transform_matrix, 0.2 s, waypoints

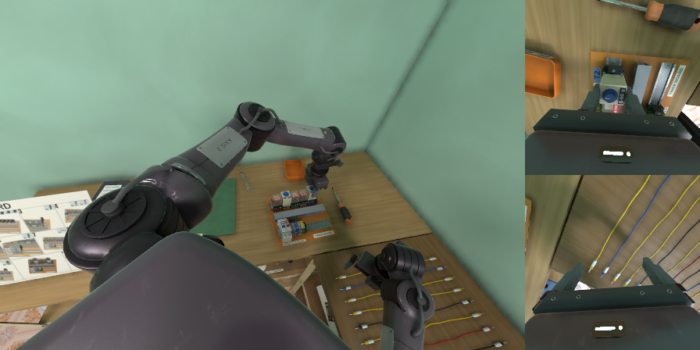R 432 -103 59, 0 0 -100, 0 -100 0, 110. L 606 214 87, 1 0 -100, -57 -82 0, 43. Base. Head 43 48. Camera 114 54 715, 49 46 -75, 68 -73 0
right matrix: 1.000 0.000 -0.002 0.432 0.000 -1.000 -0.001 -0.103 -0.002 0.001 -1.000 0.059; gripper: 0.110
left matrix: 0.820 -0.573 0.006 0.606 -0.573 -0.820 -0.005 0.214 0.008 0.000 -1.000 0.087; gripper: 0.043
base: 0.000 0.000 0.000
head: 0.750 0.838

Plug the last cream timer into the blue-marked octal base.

right matrix: 1.000 0.000 -0.002 0.432 0.000 -1.000 -0.002 -0.102 -0.002 0.002 -1.000 0.059
left matrix: 0.819 -0.573 0.001 0.606 -0.573 -0.819 0.000 0.213 0.001 0.000 -1.000 0.086; gripper: 0.033
